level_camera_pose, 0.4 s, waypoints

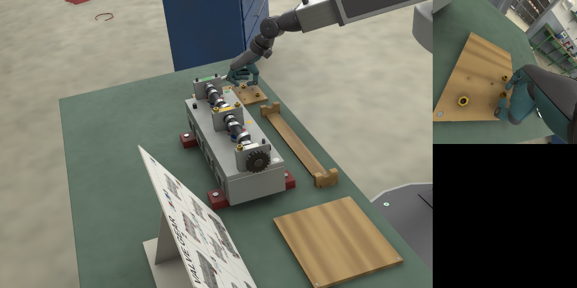R -7 862 1647, 1 100 0, -99 0 14, 8, tips 17 28 104, 18 67 105, 7 36 87, -9 32 78, -19 32 70. Base. Camera 850, -6 55 83, 99 12 0
R498715662501600500401500514008t500500500i500500500m500500500r500500500l500500500 B500500500

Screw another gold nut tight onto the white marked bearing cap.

R498717662500600500401500514005t500504500i500497499r501499499l501500500
